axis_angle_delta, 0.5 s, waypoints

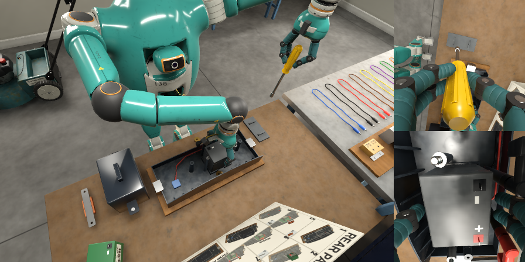R 467 43 113, -1 0 -100, -100 0 1, 85, tips 0 -51 146, 12 50 147, -12 50 147. L 390 317 365, 0 0 -100, 99 16 0, 13, tips 0 16 145, 12 -12 145, -12 -16 146. Base. Camera 706 -221 742, -47 30 -83, 47 88 6

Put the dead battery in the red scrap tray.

right position: 0.0 0.0 -0.3; rotation: 0.30 -0.86 0.42 0.1; gripper: 5.3; thumb: 0.0 1.8 -0.1; index: 0.0 -2.0 -0.1; middle: 0.0 -2.0 -0.1
left position: 0.0 0.0 0.0; gripper: 0.0; thumb: 0.0 -2.0 -0.9; index: 0.0 1.2 -0.5; middle: 0.0 2.0 -0.9
base: 0.0 0.0 0.0
